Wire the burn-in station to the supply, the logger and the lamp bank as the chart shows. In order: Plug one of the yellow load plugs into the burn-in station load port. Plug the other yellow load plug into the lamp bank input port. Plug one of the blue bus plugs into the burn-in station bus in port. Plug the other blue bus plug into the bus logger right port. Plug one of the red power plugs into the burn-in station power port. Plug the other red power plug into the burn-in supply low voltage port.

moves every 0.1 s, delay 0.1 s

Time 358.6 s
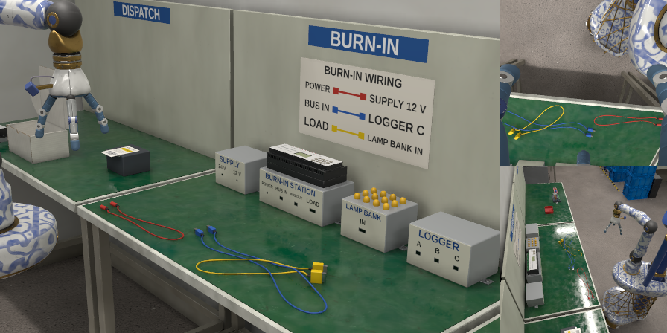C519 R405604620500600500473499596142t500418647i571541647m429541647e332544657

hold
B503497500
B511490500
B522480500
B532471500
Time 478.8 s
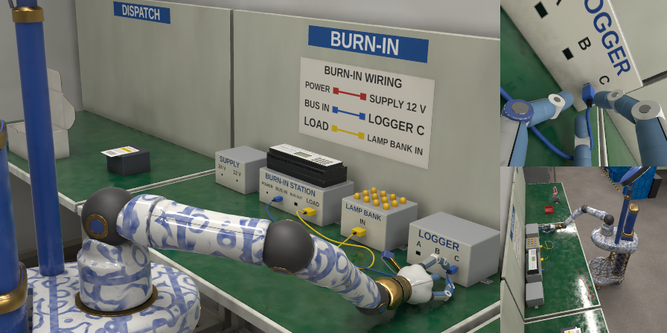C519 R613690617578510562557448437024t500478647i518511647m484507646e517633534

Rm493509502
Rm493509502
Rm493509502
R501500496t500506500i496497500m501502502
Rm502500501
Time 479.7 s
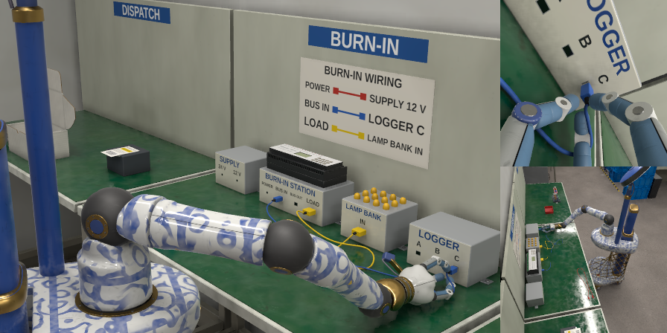C519 R614690616577510563557446439011t500487647i513507647m488505646e517633534

Rt500505500i500501500m505499500
R501499501t500506500m506499500
R502499501t500506499i501501499m507498499
R503499502t500506499m507498499
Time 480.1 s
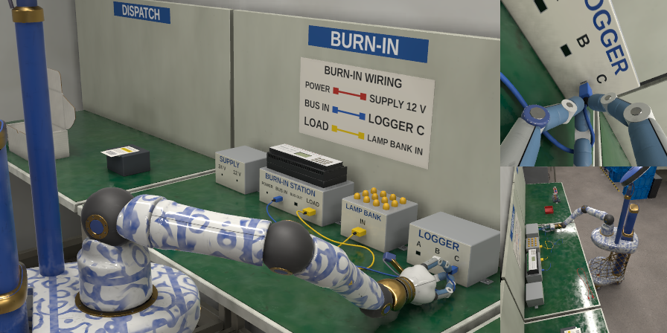C519 R615689616577510563557446438005t500493647i512508647m491504648e517633534

R503499503t500501499
R504499504t500509495i490494495m512493492
R506498505t500517490i479488487m522487483
R507498505t500524484i471483478m530483473
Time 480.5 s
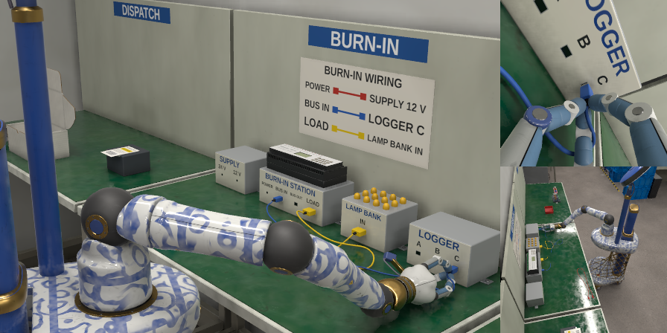C519 R615690616577510563557446439001t500495646i512507646m494504648e517633535

R508499506i472483479
R509499507
R510498508
R511498509
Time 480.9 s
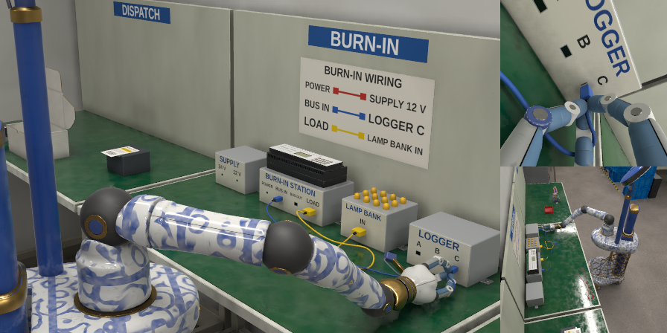C519 R615690616577510563557446439000t500496646i511507646m494504647e517634535

R513498511
R501502501500500500500
hold
hold
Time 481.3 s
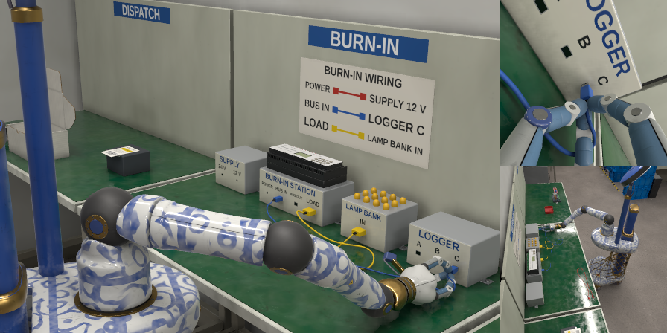C519 R615690616577510563558446439000t500496646i511507646m494504647e517634535

hold
Rm529482475
R503501502
hold
R501501503
R500501504
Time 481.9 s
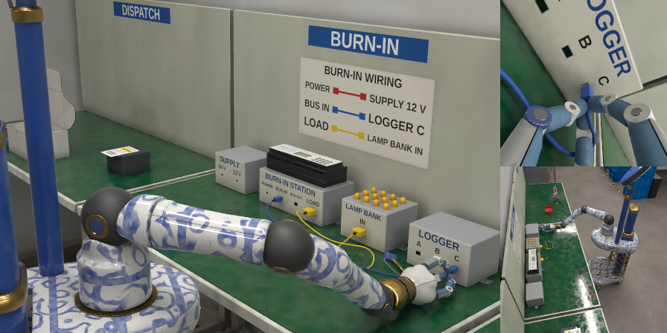C519 R615690617577510563558446439000t500496646i511507646m494504647e518633535

R499502505
R499502506
hold
hold
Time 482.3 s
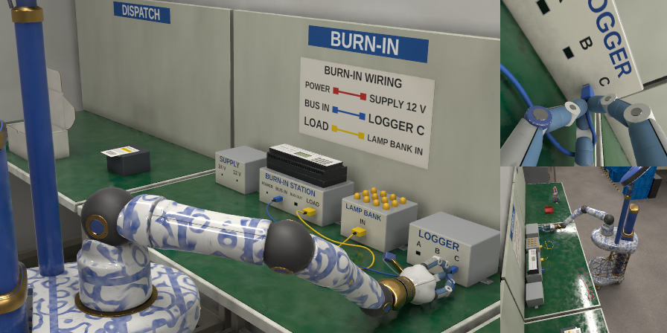C519 R615690617577510563557445439000t500496645i511508646m494504647e518633535

hold
hold
hold
hold
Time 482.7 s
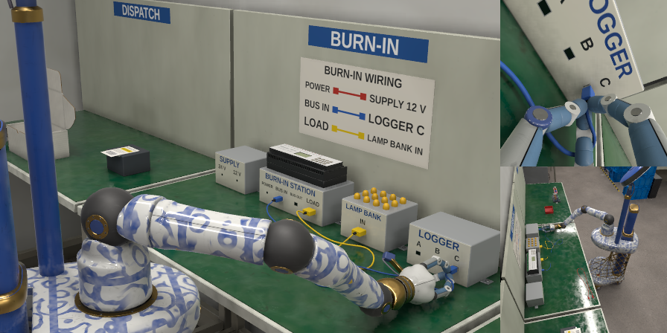C519 R615690617577510563558445439000t500496646i511508646m494504647e518633535

hold
hold
hold
hold
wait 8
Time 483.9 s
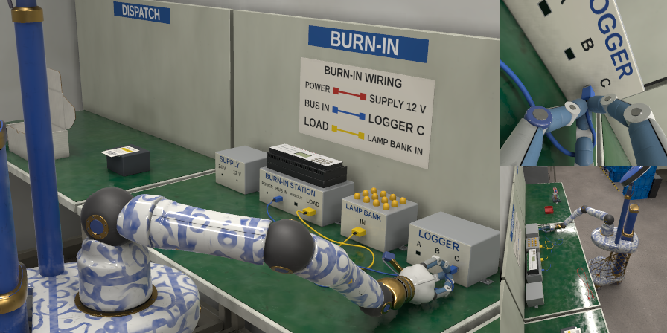C519 R614690617577511563558445439000t500496646i510508646m494504647e518633535

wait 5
R500500504499500502500
R500500505497500504500
R500500505497500504500
R499500505497500504500
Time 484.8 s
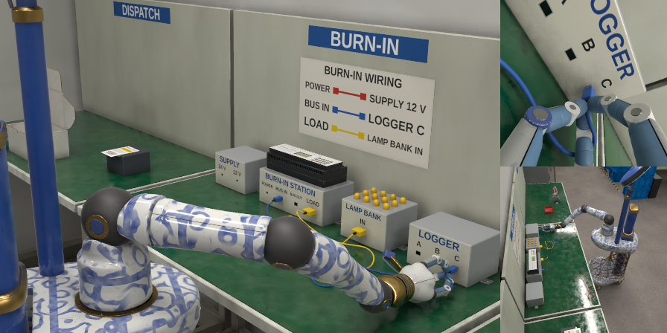C519 R614690617576514563559446440000t500496646i510508646m494504647e518631535

hold
hold
hold
hold
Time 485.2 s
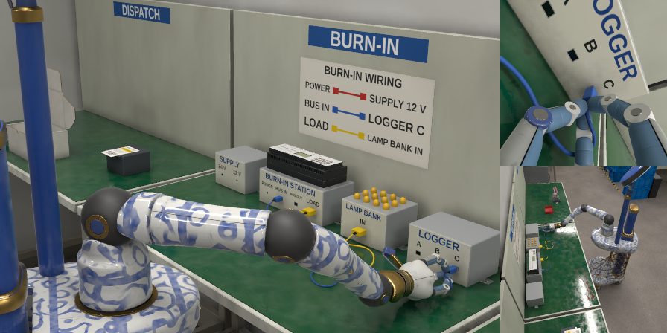C519 R614690618576518562561446441000t500496646i510508646m494504647e518628536

R503500504
R504500505
R505500507
R507500508
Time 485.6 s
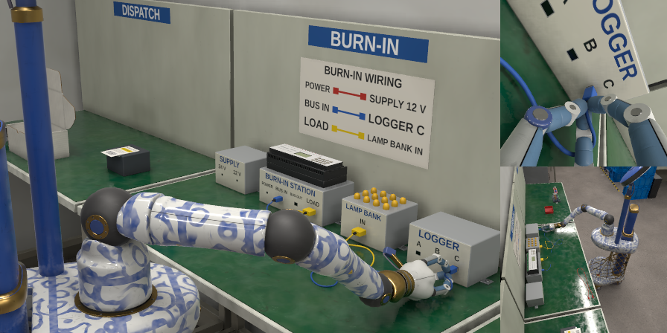C519 R614690618576518562561447441000t500496646i510508646m494504647e518628536

R506500507
R506500508
R508500509
R509500510
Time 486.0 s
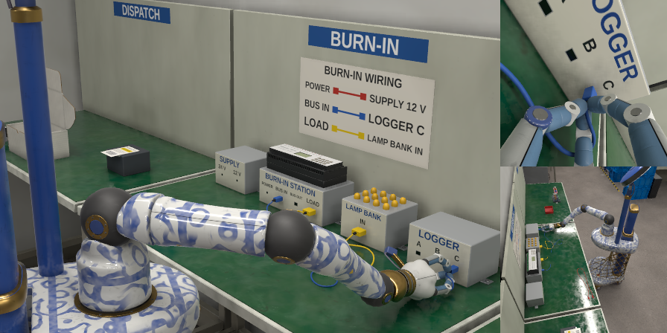C519 R615690618576518562561446441000t500496646i510507645m494504647e518629537

R510500512
R501501502
R500501502
Ri474484480
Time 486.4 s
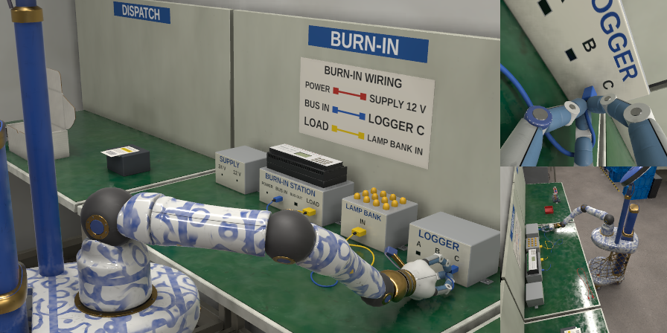C519 R615690618576518562561446441000t500496646i510507645m494503647e518629537

hold
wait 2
R499501504
R498500502
R497500501
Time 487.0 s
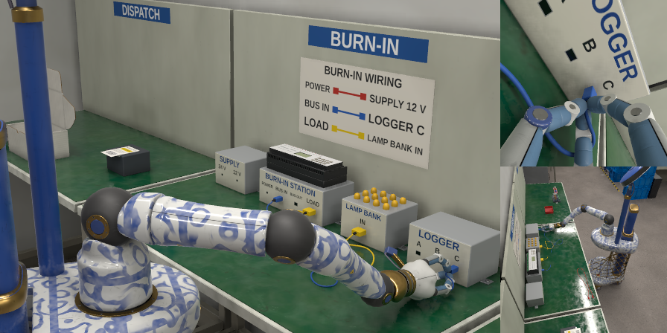C519 R615690618576518562561446441000t500496646i510507645m494503647e518629537

R497500500
R497500500
R497500500
hold
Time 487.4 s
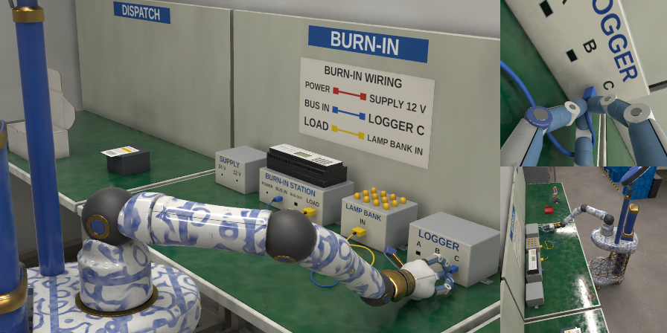C519 R615690618576518562561446441000t500496646i510507645m494504647e518628536

hold
R497500500t500520487i476485483m527485478
R496500500t500508494i486490492m514492489
R494500499t500494499i499498499m498501497
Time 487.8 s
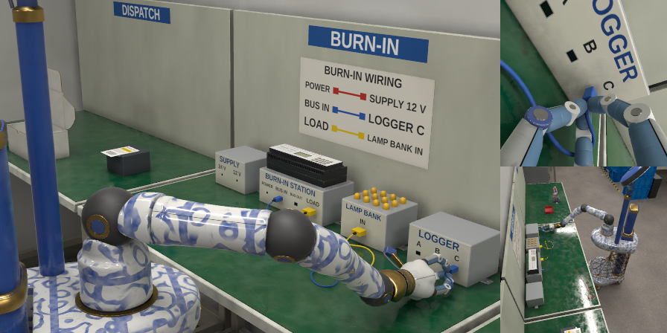C519 R615690618576518562561446441000t500496646i510508645m494504647e518628536

R491500499t500488501i504500501m492504500
R486499498t500487501m492505499
R483498495t500492501i504500501m495503499
R479497492t500498501i502501501m497502499
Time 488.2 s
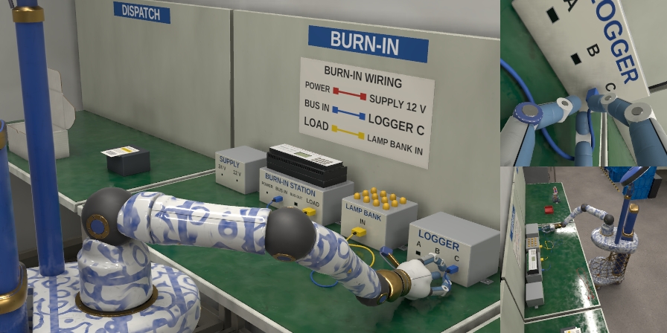C519 R612690618576518562561447442013t500486646i512507646m486507647e518627535

R476496489t500501500m500501500
R474495487m501500500
R475494485
R483496490i499500500m501499500
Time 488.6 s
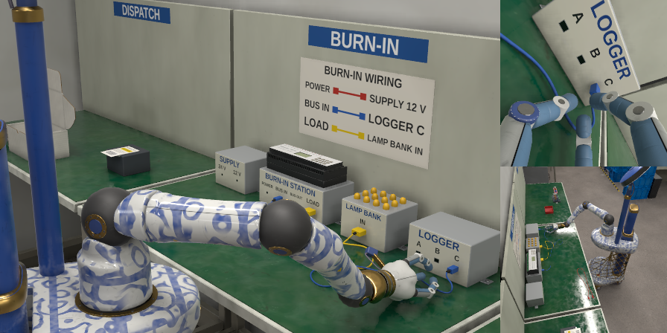C519 R602688614576519562561447441017t500484647i514508647m485509646e515621529

hold
hold
hold
R491493495
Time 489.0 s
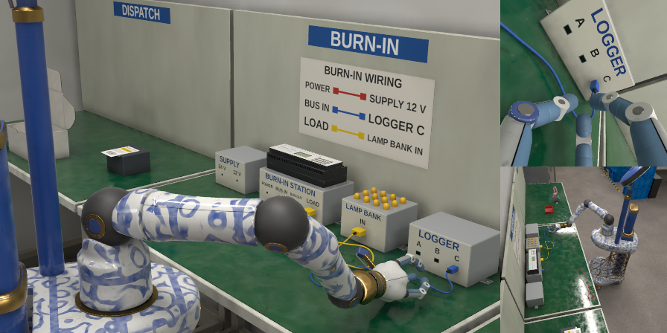C519 R598687611576518562561447441016t500484646i514508647m486508646e514618525

R482485489
R474475486
R470468488
R469464489
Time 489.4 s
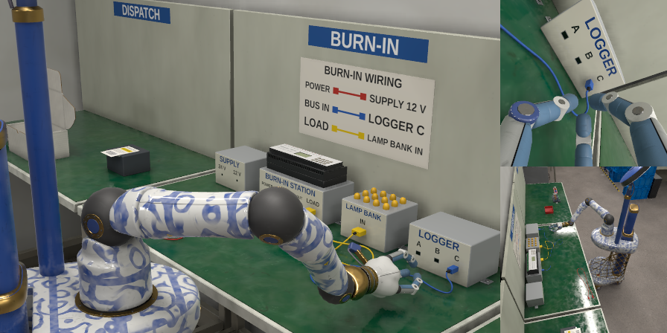C519 R591681608576518562561447441016t500484646i514508647m486508646e511611521

R469463491
R473467493
R478472495500499500500
R488483497
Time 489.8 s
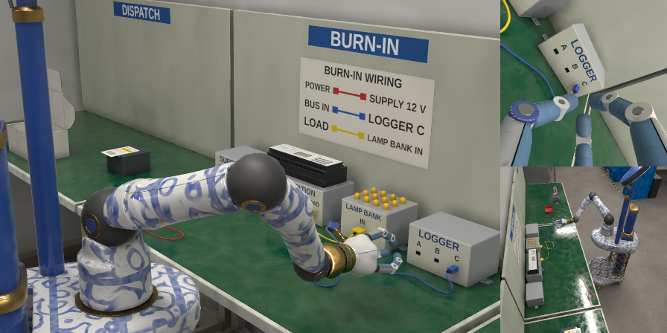C519 R578666604576519562561447441016t500484646i514508647m486508646e503595516

hold
R500499501500500500500
hold
R500500500
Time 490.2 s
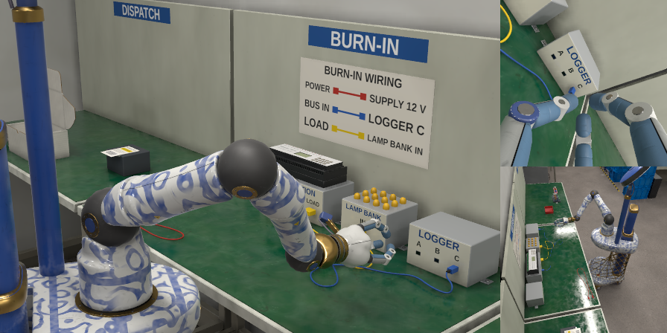C519 R575662603576519562561447442016t500484646i514508647m486508646e500590516

hold
hold
hold
R500500499
hold
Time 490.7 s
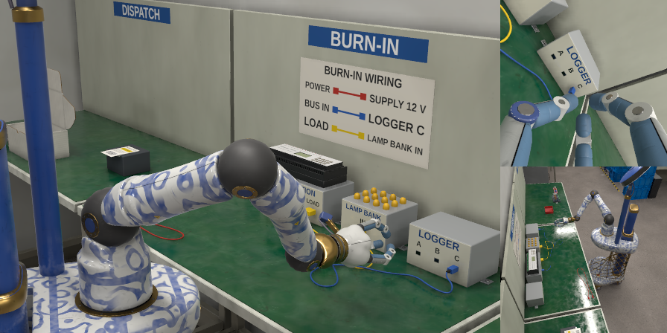C519 R575662603576519562561447442016t500484646i514508647m486508646e500590516

hold
hold
B499501499
B499505499
B498511500
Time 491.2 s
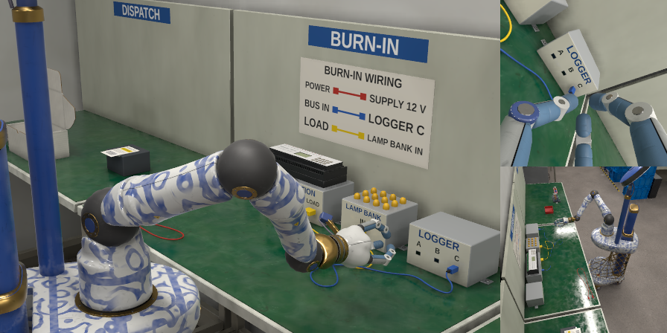C519 R575662603576519562561447442016t500484646i514508647m486508646e500590515

B497517501
B496522500
B495528500
B494533500
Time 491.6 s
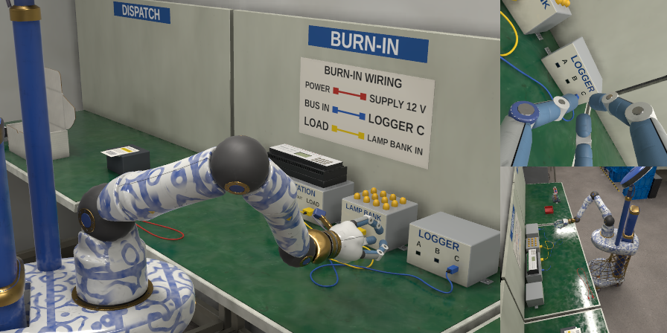C519 R572662609576519562561447442016t500484646i514508647m486508646e497590521

B493537500
B493541500
B492545500
B491548500
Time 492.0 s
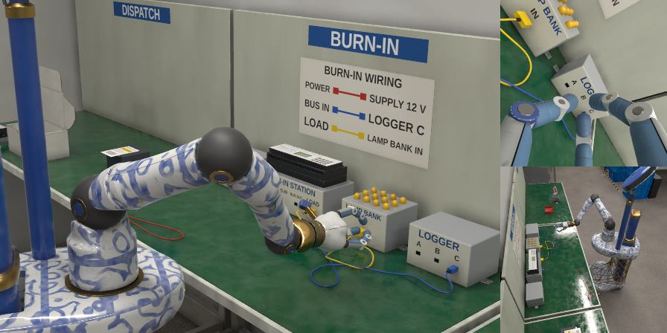C519 R565662625576519562561447442016t500484646i514508647m486508646e490590535

B491550500
B491552500
B491554500
B490555500
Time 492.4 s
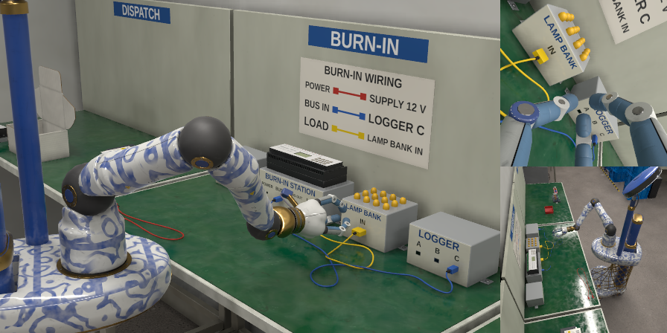C519 R555662645576519562561447442016t500484646i514508647m486508646e481590555

B490554500
B490553500
B490553500
B491551500
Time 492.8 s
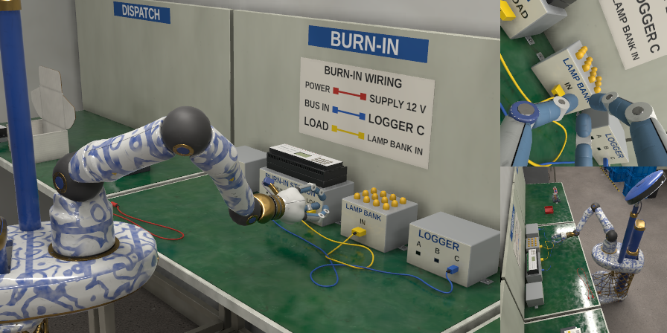C519 R545662666576519562561447442016t500484646i514508647m486508646e471590576

R500499500 B492548500
B492545500
B492541500
B493537500
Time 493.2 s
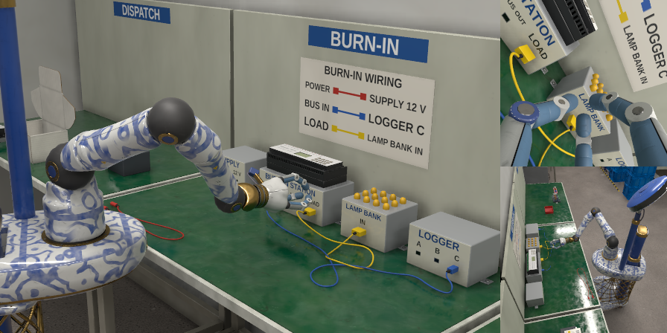C519 R536662685576519562561447442016t500484646i514508647m486508646e462590595

B494533500
B495528500
B496523500
B497517500
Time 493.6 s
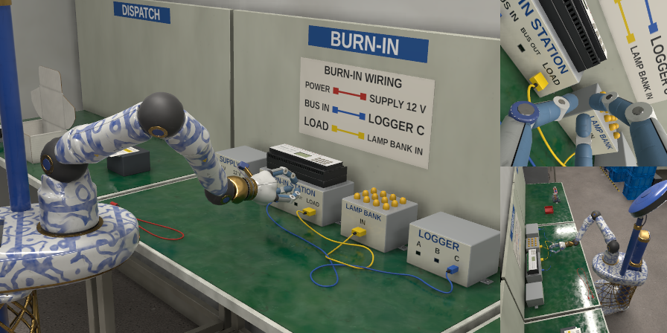C519 R530662697576519562561447442016t500484646i514508647m486508646e455590608

B498511500
B499506500
hold
hold
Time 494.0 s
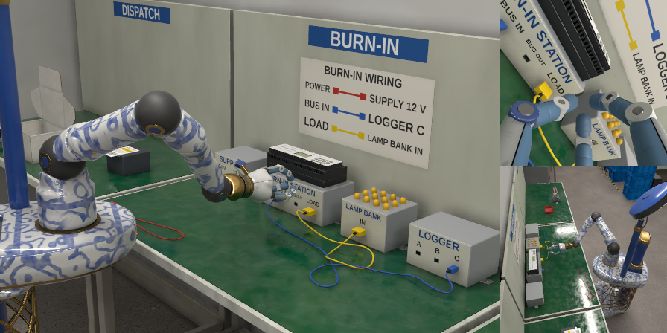C519 R529662700576519562561447442016t500484646i514508647m486508646e453590613

hold
Rt500499501i501501500m499500501
Rt500487505i511507504m489506505
Rt500464507i531518506m470518507
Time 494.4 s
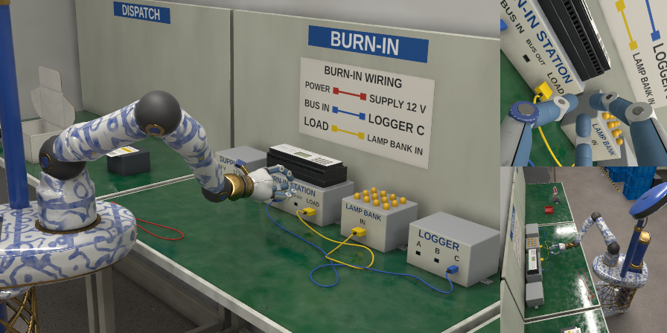C519 R529662700576519562561447442017t500483647i514508647m485508647e453590613

Rt500448502i548527502m453527502
Rt500450496i547526496m454527496
Rt500467493i531518493m469518493
Rt500484495
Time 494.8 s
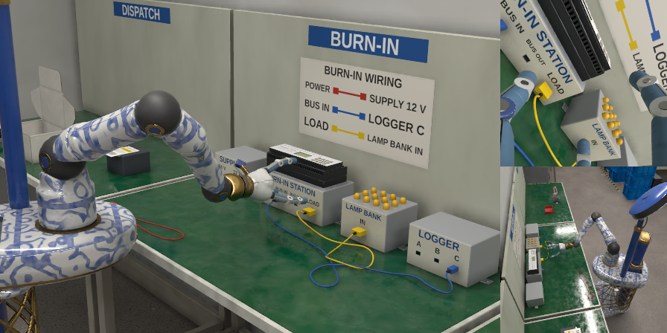C519 R529662700576519562561447442127t500428650i562535650m438536651e453590613

hold
hold
R493500503489497505500t500503500i499499500m501500499
R486499507478494509500t500514500i494496500m506496500
